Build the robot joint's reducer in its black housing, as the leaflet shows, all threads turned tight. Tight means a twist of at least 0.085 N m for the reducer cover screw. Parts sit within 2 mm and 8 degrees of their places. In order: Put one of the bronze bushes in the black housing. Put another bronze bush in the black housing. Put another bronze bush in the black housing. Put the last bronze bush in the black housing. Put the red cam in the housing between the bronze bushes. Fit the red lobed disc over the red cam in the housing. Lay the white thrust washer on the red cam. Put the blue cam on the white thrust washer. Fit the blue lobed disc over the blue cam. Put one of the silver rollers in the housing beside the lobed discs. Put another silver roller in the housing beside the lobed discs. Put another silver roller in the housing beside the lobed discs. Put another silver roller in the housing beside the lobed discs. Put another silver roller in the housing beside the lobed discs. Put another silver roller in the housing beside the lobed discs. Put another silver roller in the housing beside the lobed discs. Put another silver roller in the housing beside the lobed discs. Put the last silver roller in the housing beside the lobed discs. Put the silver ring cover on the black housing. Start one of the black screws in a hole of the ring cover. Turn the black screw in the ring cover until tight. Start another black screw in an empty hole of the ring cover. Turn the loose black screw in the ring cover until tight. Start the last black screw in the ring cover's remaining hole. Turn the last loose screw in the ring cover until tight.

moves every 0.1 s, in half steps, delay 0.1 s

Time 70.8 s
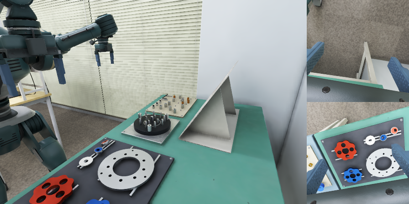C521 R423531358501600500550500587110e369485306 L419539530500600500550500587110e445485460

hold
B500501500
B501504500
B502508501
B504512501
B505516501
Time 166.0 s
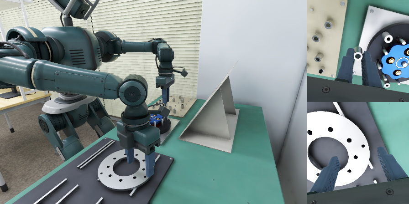C521 R486584341500600499574499432065e412514346 L511573438499600500453500412014e508513512

L478500393
L480500403
L484500418
L490504443
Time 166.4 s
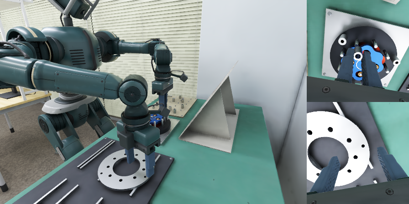C521 R486584341500600499574499432065e412514346 L506574413499600501453500412014e504513490

L494508466
L498508486
hold
hold
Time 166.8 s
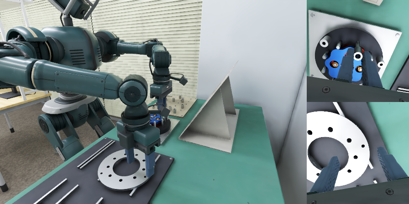C521 R486584341500600499574499432065e412514346 L504575407499600500453500412014e500514482

L500500502
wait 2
L500502500
L500506500
L500510500
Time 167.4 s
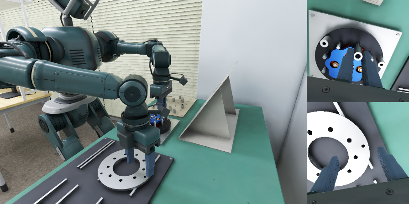C521 R486584341500600499574499432065e412514346 L504575407499600500453500412014e500514482

L500512500
L500510498498500498500
L502510498497500495500
L502510500
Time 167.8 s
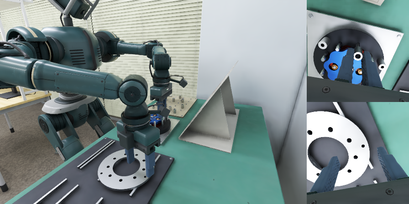C521 R486584341500600499574499432065e412514346 L504577407500600500453499412014e500516482

L500510500
L500512500
L500512500
L500512500
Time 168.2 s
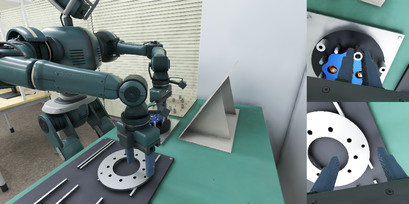C521 R486584341500600499574499432065e412514346 L504579407501600499453499412014e501517483

L500512500
L500512500
L500510500
L500506500
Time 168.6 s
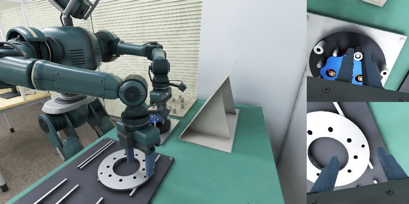C521 R486584341500600499574499432065e412514346 L504582407501600498453499412014e500518482

hold
hold
L500500500500500500510
L500500500500500500507
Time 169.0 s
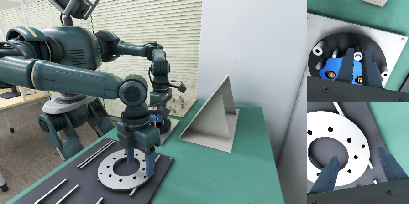C521 R486584341500600499574499432065e412514346 L504583407501600498453499412014e500518482

hold
hold
L500498500
L500488500
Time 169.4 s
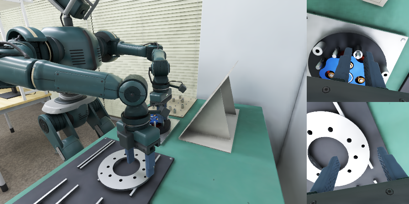C521 R486584341500600499574499432065e412514346 L504583407501600498453499412021e500518482

L503476505
L513470529500498500500
L527472557500496500500
L537482581500490502500
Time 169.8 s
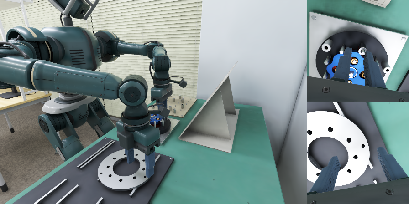C521 R486584341500600499574499432065e412514346 L505579409501600498453499412021e502516485

L541494592502488502503
L542500599502486502500
L542500599502486502500
L542502599502486502500
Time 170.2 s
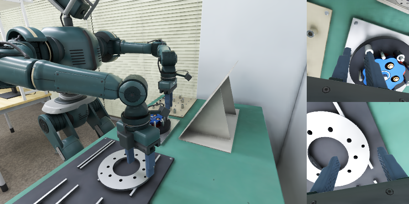C521 R486584341500600499574499432065e412514346 L515576430501600499462499408024e507515503

L540508594502488502500
L533524577502492502500
L523538553502496500500
L511540528
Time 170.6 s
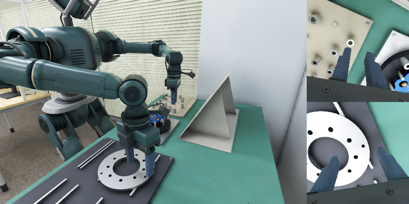C521 R486584341500600499574499432065e412514346 L522579448499600499469499405024e508515520

L504530511
L502516502
hold
hold
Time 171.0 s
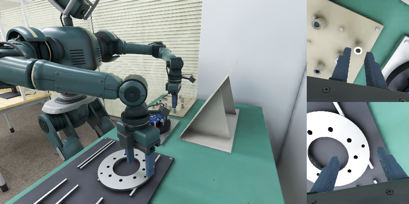C521 R486584341500600499574499432065e412514346 L523585450500600500469500405024e507518523

L500500500
L500502500
L500510500
L500518500
L500520500
L500518500
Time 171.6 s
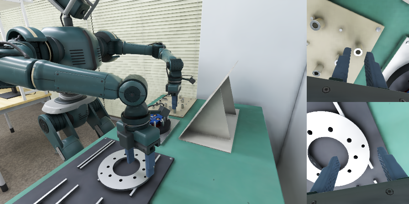C521 R486584341500600499574499432065e412514346 L523586450500600500469500405024e507519522

L500512498
L500506498
L500502500
hold
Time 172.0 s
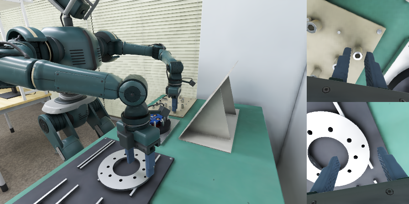C521 R486584341500600499574499432065e412514346 L523589450500600500469500405024e507520522

L500500500500500500483
L500500500
hold
hold
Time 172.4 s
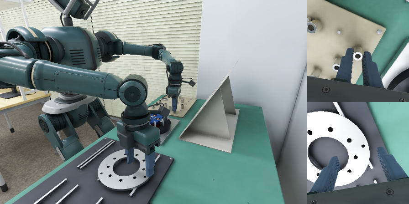C521 R486584341500600499574499432065e412514346 L523589450500600500469500405016e507520522

hold
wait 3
L500480500
L498458498e504472501
L496434489e505464497
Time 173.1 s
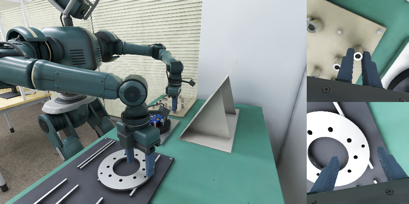C521 R486584341500600499574499432065e412514346 L523588450500600500469500405014e507520522

L488424478500498500500
L472438450500494500500
L458468426500490500500
L451490410500486500500
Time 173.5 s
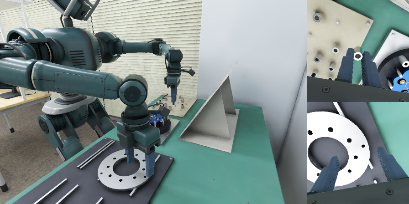C521 R486584341500600499574499432065e412514346 L522576447500600499470499405014e508513519

L449498408500486500500
L449500410500484500500
L449500410500484500500
L451500410498484500500
